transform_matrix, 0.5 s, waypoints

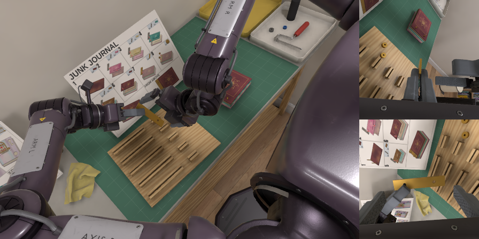R 468 39 241, 71 20 -67, -65 -19 -74, 110. L 526 69 229, -31 -76 -57, -72 -20 66, 2. Base. Camera 118 250 831, 41 -33 -85, -77 -63 -13
right matrix: 0.276 -0.647 0.711 0.468 -0.961 -0.188 0.203 0.039 0.002 -0.739 -0.674 0.241; gripper: 0.110
left matrix: 0.620 -0.721 -0.311 0.526 -0.617 -0.202 -0.761 0.069 0.486 0.663 -0.570 0.229; gripper: 0.002
base: 0.000 0.000 0.000

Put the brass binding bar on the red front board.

right matrix: 0.284 -0.640 0.714 0.500 -0.959 -0.194 0.208 0.045 0.006 -0.744 -0.669 0.211
left matrix: 0.629 -0.711 -0.315 0.525 -0.615 -0.206 -0.762 0.067 0.476 0.673 -0.566 0.230; gripper: 0.000
